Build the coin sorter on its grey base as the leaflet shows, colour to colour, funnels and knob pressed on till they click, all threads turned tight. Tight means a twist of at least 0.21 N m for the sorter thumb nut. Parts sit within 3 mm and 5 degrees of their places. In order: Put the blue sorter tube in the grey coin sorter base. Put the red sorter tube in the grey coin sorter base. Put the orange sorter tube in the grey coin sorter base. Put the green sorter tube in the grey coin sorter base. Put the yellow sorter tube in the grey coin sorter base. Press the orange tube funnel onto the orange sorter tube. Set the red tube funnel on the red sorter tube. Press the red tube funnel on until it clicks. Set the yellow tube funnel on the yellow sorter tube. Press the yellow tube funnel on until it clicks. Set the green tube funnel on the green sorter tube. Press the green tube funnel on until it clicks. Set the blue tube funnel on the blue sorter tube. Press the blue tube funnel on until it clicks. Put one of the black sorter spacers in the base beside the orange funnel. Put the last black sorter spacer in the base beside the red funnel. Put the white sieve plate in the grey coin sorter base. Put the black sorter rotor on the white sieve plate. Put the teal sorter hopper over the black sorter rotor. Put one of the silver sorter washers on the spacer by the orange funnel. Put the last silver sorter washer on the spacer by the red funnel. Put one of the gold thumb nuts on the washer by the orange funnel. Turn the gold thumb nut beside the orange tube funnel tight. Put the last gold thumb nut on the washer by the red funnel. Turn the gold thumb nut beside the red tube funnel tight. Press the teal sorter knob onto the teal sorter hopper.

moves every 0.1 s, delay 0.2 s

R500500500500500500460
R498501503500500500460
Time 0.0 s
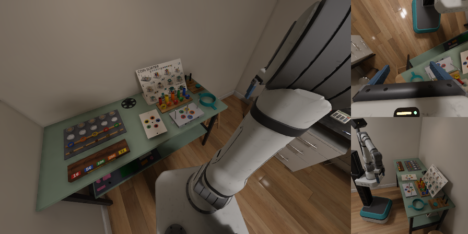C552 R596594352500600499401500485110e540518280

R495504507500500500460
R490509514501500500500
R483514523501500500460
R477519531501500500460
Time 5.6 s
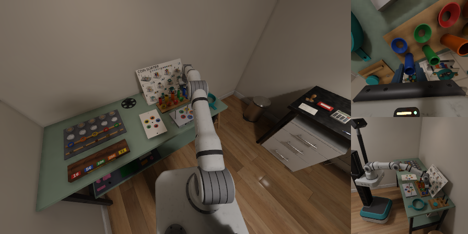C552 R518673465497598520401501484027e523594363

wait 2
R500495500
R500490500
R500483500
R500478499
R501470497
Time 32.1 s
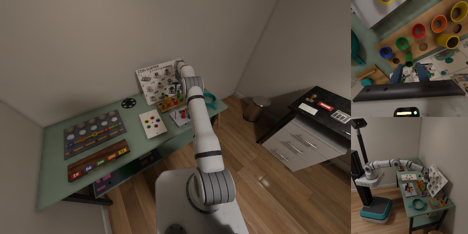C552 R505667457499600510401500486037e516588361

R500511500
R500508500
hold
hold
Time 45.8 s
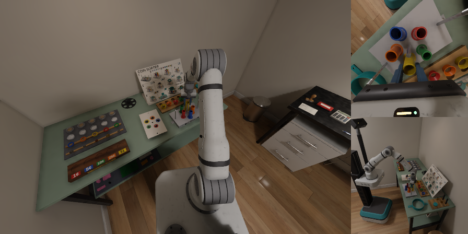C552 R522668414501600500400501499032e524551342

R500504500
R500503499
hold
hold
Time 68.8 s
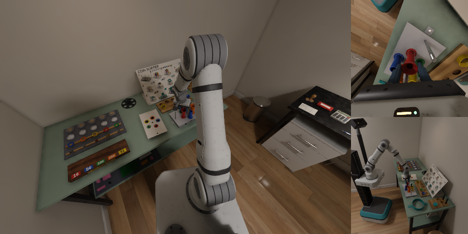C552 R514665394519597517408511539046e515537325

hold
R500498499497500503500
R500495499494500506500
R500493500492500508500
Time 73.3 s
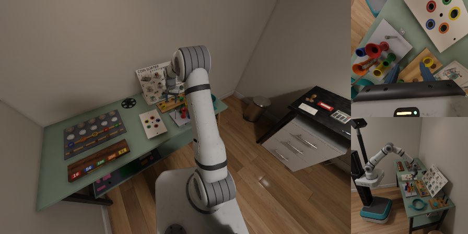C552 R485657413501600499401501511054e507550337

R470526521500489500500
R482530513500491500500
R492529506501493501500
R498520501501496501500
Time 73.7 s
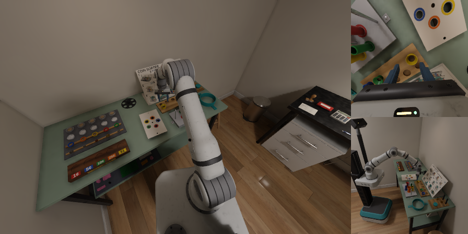C552 R473666422501600499400501496054e500561344

R500512500500498500500
R500506500
hold
R500499499
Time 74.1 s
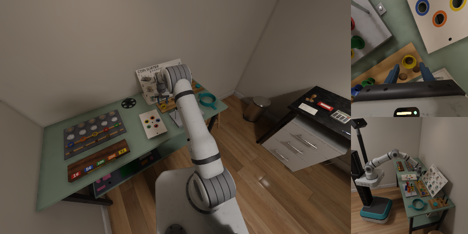C552 R472674423501600499400501491054e498567347

hold
hold
hold
R501504500
R501508499
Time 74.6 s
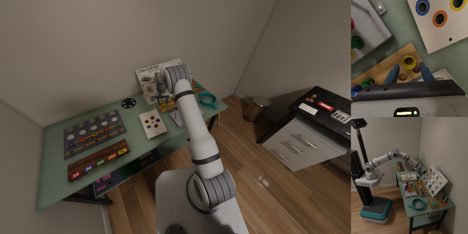C552 R472674422501600499400501491054e498568347

R501513499
R500514500
R500512500
R500508500
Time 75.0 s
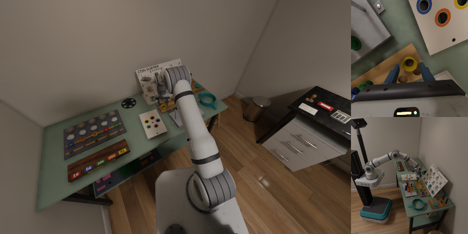C552 R472679422501600499400501491054e498570349

R500504499
hold
R500500500
hold
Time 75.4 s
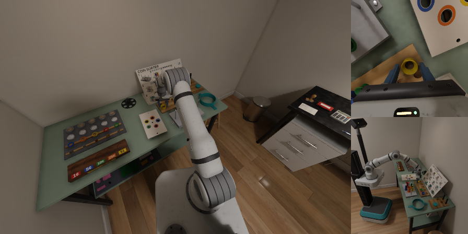C552 R472681422501600499400501491054e498571349

R500500500501500500480
hold
R500499500500500500500
hold
hold
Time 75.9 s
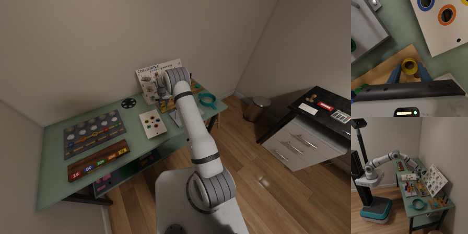C552 R472681422501600500400501491044e498571349

hold
R501494499
R503488499
R510478498
R519472497
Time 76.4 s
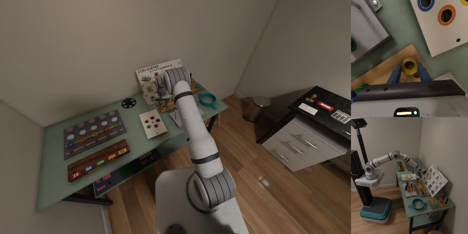C552 R472681422501600500400501491043e498571349

R532470495
R542471493499499500500
R547474492
R549476492
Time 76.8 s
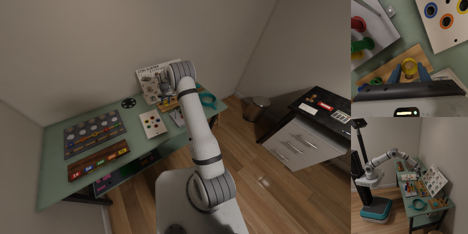C552 R483668421501600500400501490043e506559344

R549477492
R548477492
R546481492500499499500
R542487493
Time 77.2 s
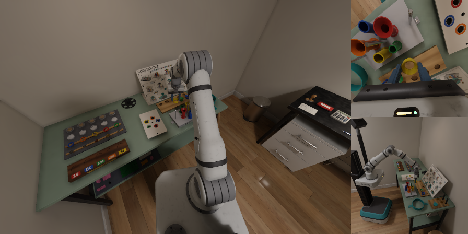C552 R503658417500600499401500490043e517549339

R533498495
R523508497
R512512499
R504510499
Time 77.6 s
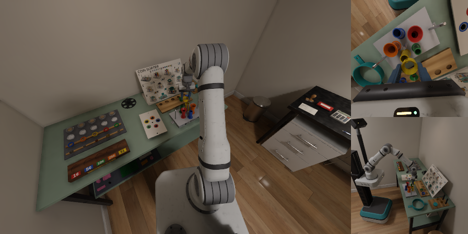C552 R520654415501600500401501489043e524546337

R500506500
hold
hold
hold
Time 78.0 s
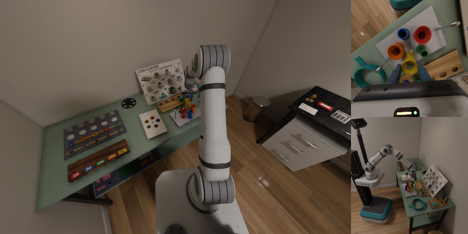C552 R522658414501600499401501489043e525547338

hold
hold
R500500499
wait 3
R500501500
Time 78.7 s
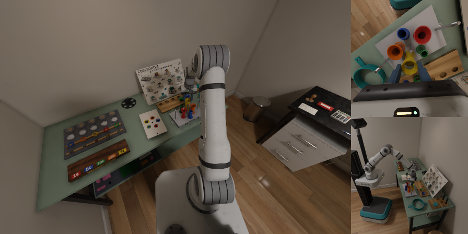C552 R522658414501600499401501489043e525547338

R500503499501500500500
R500505499
R500505499
R500505499
R501505500
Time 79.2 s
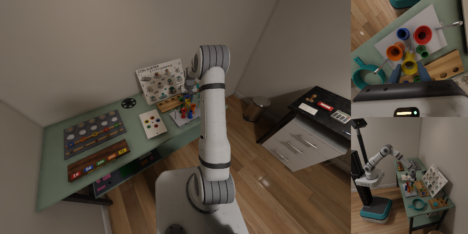C552 R521660414501600500401501489043e524547338

R501505500
R500506500
R500506500
R500500500
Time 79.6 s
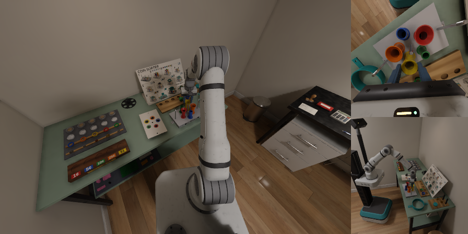C552 R522662414501600500401501489043e524548339

R500500500500500500500
hold
hold
hold
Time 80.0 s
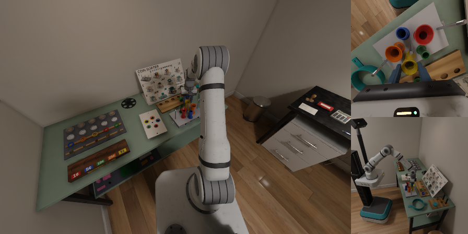C552 R522662414501600501401501489043e525548339

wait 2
R500500499
R501502499
R501503499
R500503500
R500503500
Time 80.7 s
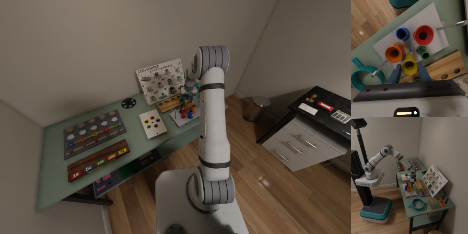C552 R522662414501600501401501489043e525548339

R500502500
hold
hold
R500501499500500500510
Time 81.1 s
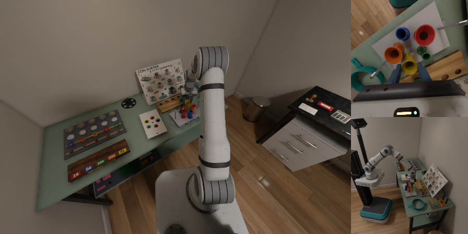C552 R522663414501600501401501489043e525548339

R500501499500500500507
R500500500
hold
R500499500
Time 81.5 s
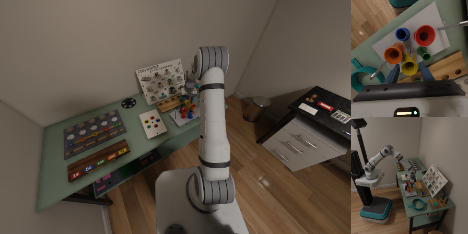C552 R522664414501600501401501489050e525548339

R500496500
R500493500
R500493500499500500500
R500495500
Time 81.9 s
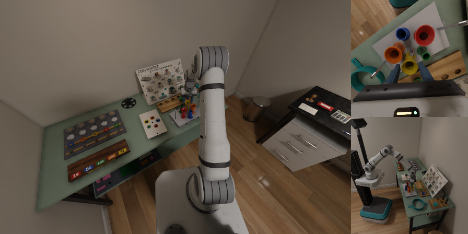C552 R522662414501600501401501489050e525548338

R500497501
hold
hold
hold
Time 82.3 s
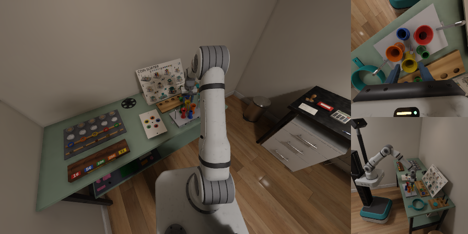C552 R522661414501600500401501489050e525548338

R500500499500500500487
hold
hold
hold
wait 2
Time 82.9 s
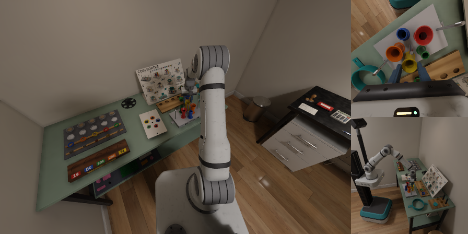C552 R522661414501600500401501489037e525548338

R500500500
R500503500
R500505500
R500506500
R500507500
R500510500499500500500
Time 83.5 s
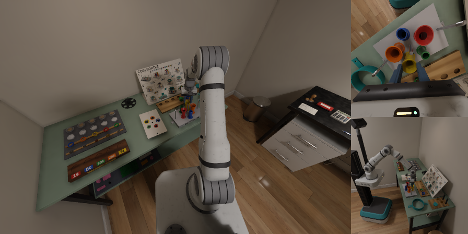C552 R522662414501600500401501489037e525548339

R500512500
R500514500
R500516500
hold
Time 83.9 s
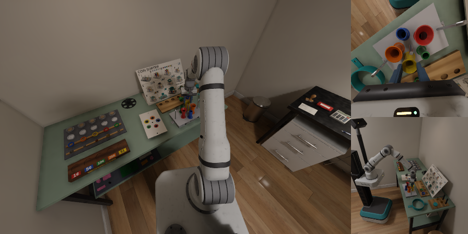C552 R522662414501600500401501489038e525549340

R500515500
R500512500
R500507500
R500502500
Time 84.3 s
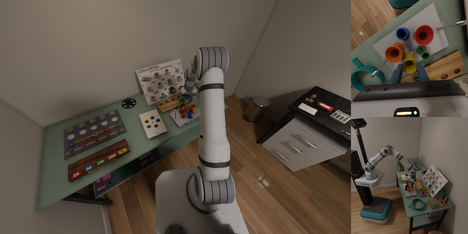C552 R522662415501600500401501489038e525549340

R500497500
hold
hold
hold
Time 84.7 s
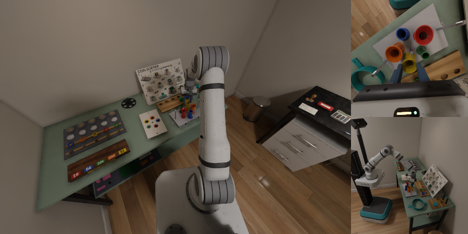C552 R522661414501600499401501489037e525548339

R500495501500498500518
R499489503500495500500
R496486511500492500500
R493488519500488500500
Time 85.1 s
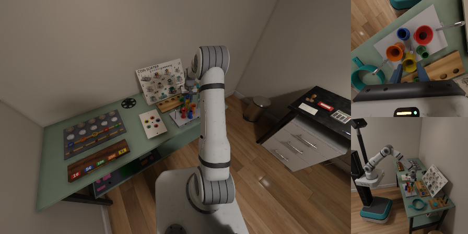C552 R521659414501600499401501485039e525548338

R490494527500485500500
R488499532500483500500
R486504535500482501500
R487507535500481501500
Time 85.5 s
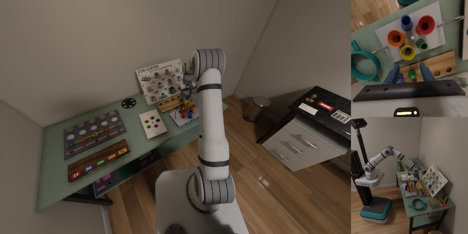C552 R518656425501600499406501465055e523554343

R488511533501481500500
R489515531501482500500
R490522525501482500500
R492527519500483500500
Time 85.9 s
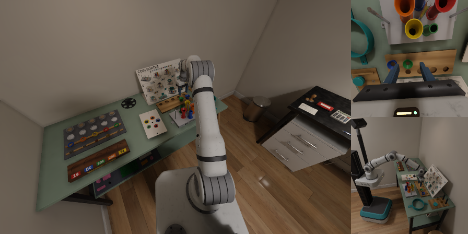C552 R513659438501600499418500443055e520565351

R495526511500486500500
R498522505501489500500
R500516501501492500500
R500511499500495500500
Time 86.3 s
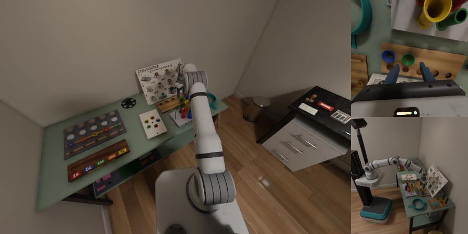C552 R510671445501600499434500425055e518581358

R500506500
hold
hold
hold
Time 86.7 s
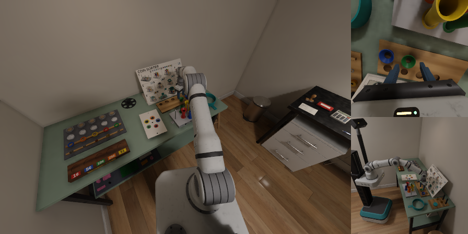C552 R510674445501600499438500422055e518583359

hold
R501504500
R501508501
R500513502
R500514501501500500500
R500512500
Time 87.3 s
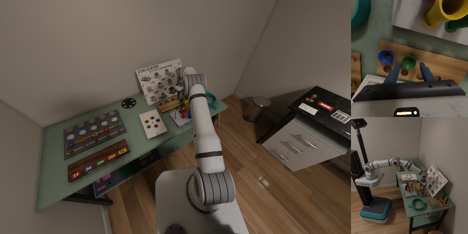C552 R510677445501600499438500422055e518584359

R500508500
R500504500
hold
hold
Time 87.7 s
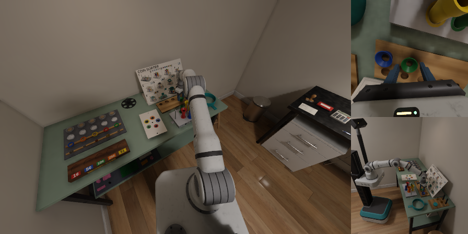C552 R510681446501600500438500422055e518586360

hold
hold
R500500500500500500479
hold
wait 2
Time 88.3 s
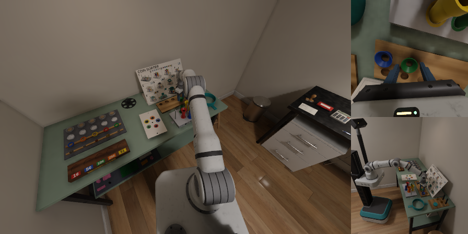C552 R510681446501600500438500422052e518586360

hold
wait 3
R500495500
R500489499500499500500
R500479497500497500500
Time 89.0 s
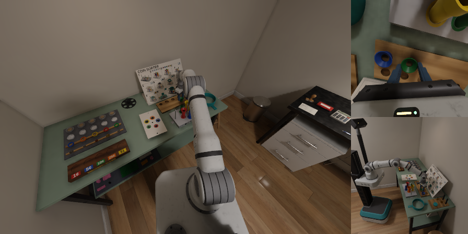C552 R510681446501600500438500422044e518586360

R500470494500496500500
R500464484500494500500
R500463472500493500500
R499467463500492500500
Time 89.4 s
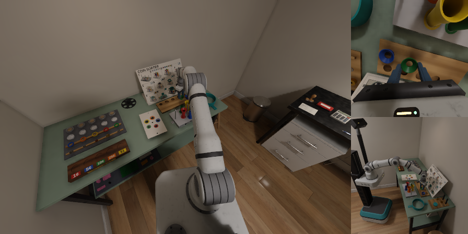C552 R510672444501600500441501419044e518576356

R499473458499492500500
R499478455499492500500
R499480454499492500500
R499485457499493500500
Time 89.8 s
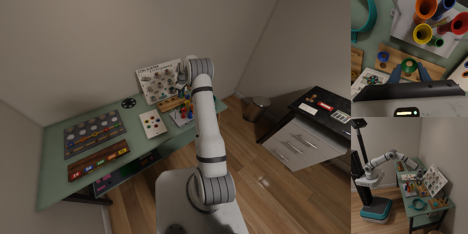C552 R510659428501600500451501413044e519554344

R499492463499494500500
R500503473500495500500
R500510482500496500500
R500512491
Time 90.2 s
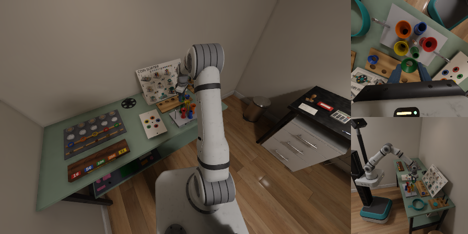C552 R509653411501600500460500408044e519543333

R500509497
R500505500
hold
hold
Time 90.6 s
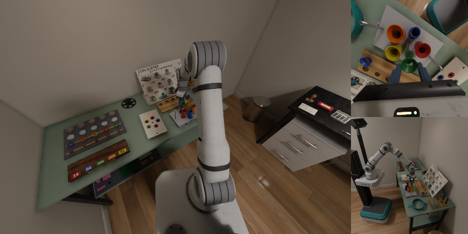C552 R509658407501600500463500407044e519543333

R500500500
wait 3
R500501500
R500503501
R499505502
R499505501
